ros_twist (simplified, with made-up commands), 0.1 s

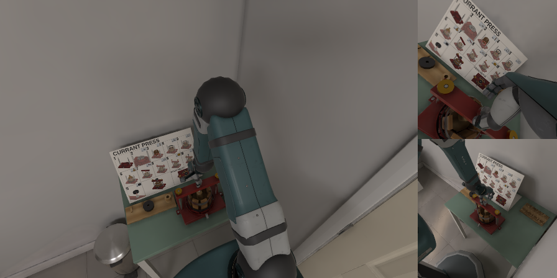R 505 7 213, -16 0 -99, 99 -1 -16, 50, tips 15 12 124, 24 78 125, 7 77 125. Base. Camera 14 142 1014, 64 -26 -72, -38 -93 0

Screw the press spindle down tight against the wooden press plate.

twist: {linear: {x: 0.071, y: 0.007, z: -0.004}, angular: {x: 0.00, y: 0.00, z: 0.00}}
gripper: {position: 0.038}
thumb: {thumb_x: 0.004, thumb_y: 0.024, thumb_z: 0.002}
index: {index_x: 0.000, index_y: 0.000, index_z: 0.000}
middle: {middle_x: 0.000, middle_y: 0.000, middle_z: 0.000}
cmd_vel: {linear: {x: 0.000, y: 0.000}, angular: {z: 0.00}}
